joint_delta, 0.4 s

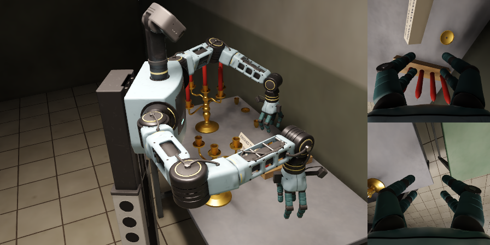R joints 92 68 -89 104 92 -93 118, 464 -321 1060, 0 0 -100, 15 -99 0, 50, tips 19 -33 131, 19 33 131, -19 33 131, -19 -33 131. L joints 94 66 -116 94 91 -68 -107, 468 371 917, -1 -1 -100, 69 72 -1, 50, tips 19 33 131, 19 -33 131, -19 -33 131, -19 33 131. Torso joints 769. Base. Camera 309 -1172 1828, -14 86 -50, 99 12 -7

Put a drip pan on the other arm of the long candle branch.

R501500501500501498500501t500500500i500501500m500500500r500500500 L374424496262571612644501t500500500i500499500m500500500r500500500 T499
